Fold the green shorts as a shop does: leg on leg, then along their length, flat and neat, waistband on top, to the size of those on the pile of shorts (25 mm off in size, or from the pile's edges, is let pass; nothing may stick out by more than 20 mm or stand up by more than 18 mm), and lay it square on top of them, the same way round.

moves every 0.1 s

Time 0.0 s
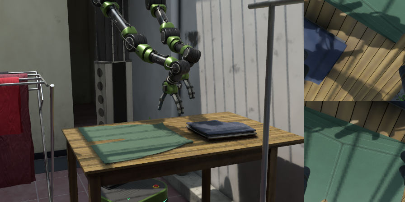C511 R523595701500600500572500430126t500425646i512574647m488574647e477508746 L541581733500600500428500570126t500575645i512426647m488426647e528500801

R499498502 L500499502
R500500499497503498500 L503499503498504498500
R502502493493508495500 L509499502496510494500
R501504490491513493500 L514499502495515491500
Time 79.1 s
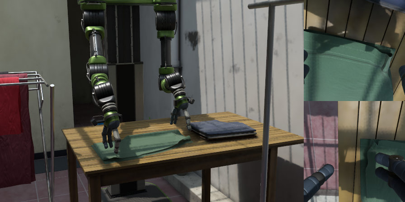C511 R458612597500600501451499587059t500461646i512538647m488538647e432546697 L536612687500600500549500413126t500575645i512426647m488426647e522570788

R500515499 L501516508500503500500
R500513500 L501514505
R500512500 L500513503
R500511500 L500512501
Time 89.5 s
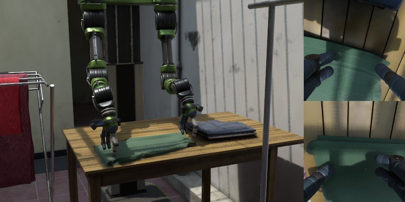C511 R454619610496599510451490587060t500461645i512538647m488538647e430553705 L545618669500600500546500411059t500539646i512463646m488463647e525566770

R499510501
R499509501501500501500
R499505499
R498502498
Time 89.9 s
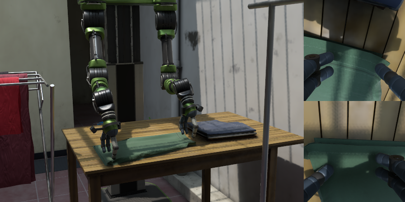C511 R454622610495599511451488586060t500461645i512538647m488538647e430552703 L545618669500600500546500411059t500539646i512463646m488463647e525566770

R497501496
R496500494
R496500491
R495500490
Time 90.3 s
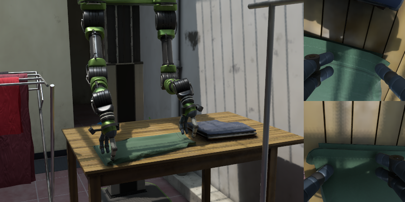C511 R452622607495599511451488586060t500461645i512538647m488538647e430550701 L545618669500600500546500411059t500539646i512463646m488463647e525566770

R495499490
R495499491
R496499491500500500500
R496500492
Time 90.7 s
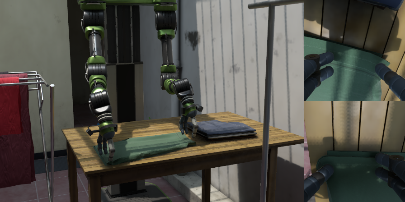C511 R451623604495599511451488586060t500461645i512538647m488538647e430546697 L545618669500600500546500411059t500539646i512463646m488463647e525566770

R496500492
R496500492
R497500493
R498500495
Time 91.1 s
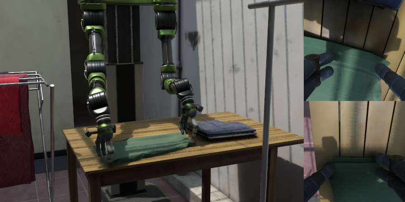C511 R450623601495599512451488586060t500461645i512538647m488538647e430542692 L545618669500600500546500411059t500539646i512463646m488463647e525566770

R499502498
R500502499
R500503501
R500502500
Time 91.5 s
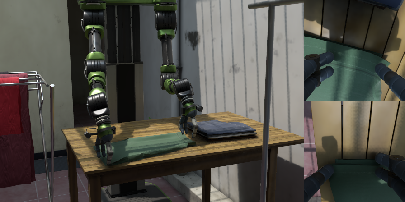C511 R449624600495599511451488586059t500461645i512538647m488538647e430540690 L545618669500600500546500411059t500539646i512463646m488463647e525566770

hold
R500498501499500500500
R500494502
R501491503498500499500
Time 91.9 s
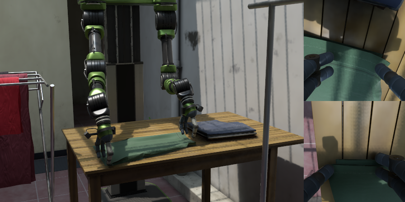C511 R449624600495599511451488586059t500461645i512538647m488538647e430540691 L545618669500600500546500411059t500539646i512463646m488463647e525566770

R501488502497500499500
R500486503496500499500
R500482502496500499500
R500482503496500498500
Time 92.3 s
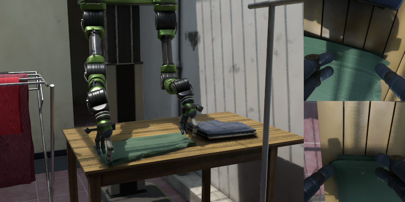C511 R450619600497600506451493587060t500461645i512538647m488538647e429545695 L545618669500600500546500411059t500539646i512463646m488463647e525566770

R500486502
R500492502
hold
hold
hold
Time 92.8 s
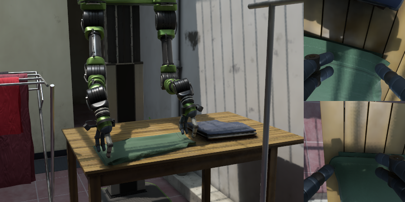C511 R450617600498600505451495587060t500461645i512538647m488538647e428547698 L545618669500600500546500411059t500539646i512463646m488463647e525566770

R503484498497492505500t500493500i500506500m500507500 L497488499499493506500t500507500i500493500m500493500
R506469496495485510500 L493478496497486511500
R509457492493478514500t500495500 L491470492496480516500
R509456491493476515500 L491471490497478518500t500502500
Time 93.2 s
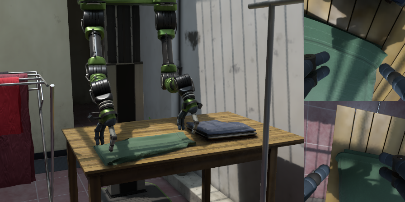C511 R451607598487599498437493578071t500455645i512543647m488544647e430547698 L542611667488599496559504420072t500545646i512456646m488456647e526565769

R510459491493475516500 L492471488497477518500
R510464493494475517500i500501500 L492472487497476519500
R511470496495474518500 L493473486497475519500
R510475499497474518500 L494473485498475519500
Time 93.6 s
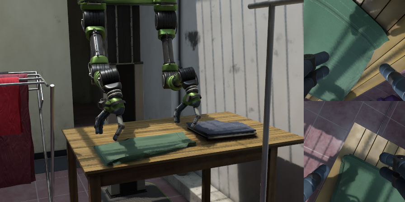C511 R454596595470594485419483556072t500455645i512544647m488544647e434546697 L539602662468594486577517439072t500545646i512456646m488456647e527564764

R511482503498473519500 L495475485498474519500
R512487505500472519500 L497476484499473519500
R514490506501470520500 L498480484500472520500
R516490506501469520500 L500482484501471520500
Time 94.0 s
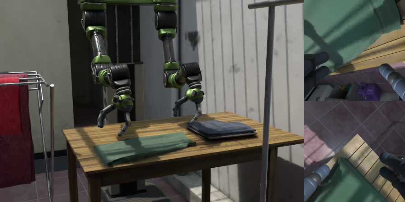C511 R458591596456585472411464527072t500455645i512544647m488544647e438546698 L537594656454585473587536466072t500545646i512456646m488456647e530561760

R519490507502468520500 L502485485503469521500
R521490508502467520500 L505488486504468521500
R523490508503466520500 L508491487505467520500
R526490508503465520500 L511493487506466519500
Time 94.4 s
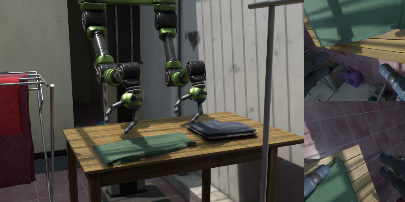C511 R465588597452575455419443491072t500455645i512544647m488544647e443546700 L539590650448574458582558501072t500545646i512456646m488456647e532559756

R528491508504464520500 L514495487507465519500
R531491509504463519500 L517497487508465519500
R534493511504463518500 L520499488509464518500
R536493512504463517500 L523500490509463516500
